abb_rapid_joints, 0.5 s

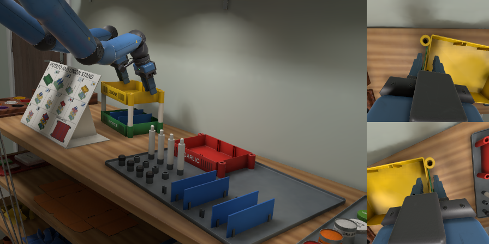R joints -22 46 54 -11 -83 33, 718 -4 189, 34 -7 -94, -20 -98 0, 30. L joints 3 47 52 5 -80 -15, 766 234 189, 34 -7 -94, -20 -98 0, 30. Torso joints 801. Base. Camera -396 -1245 527, 70 66 -27, 69 -72 6
T_ROB_R: MoveAbsJ [-21.9,46.0,54.2,-10.9,-83.1,33.2], vmax, fine, tool0;
T_ROB_R: g_MoveTo 30.0;
T_ROB_L: MoveAbsJ [3.3,47.2,51.9,5.3,-79.6,-14.7], vmax, fine, tool0;
T_ROB_L: g_MoveTo 29.8;
Set_torso [800.9];
Set_base [0.0,0.0,0.0];

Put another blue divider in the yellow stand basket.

T_ROB_R: MoveAbsJ [-20.7,37.4,76.9,-10.2,-97.0,27.5], vmax, fine, tool0;
T_ROB_R: g_MoveTo 27.0;
T_ROB_L: MoveAbsJ [-2.7,37.5,76.9,2.7,-94.5,-6.2], vmax, fine, tool0;
T_ROB_L: g_MoveTo 26.8;
Set_base [-0.1,-0.1,0.0];
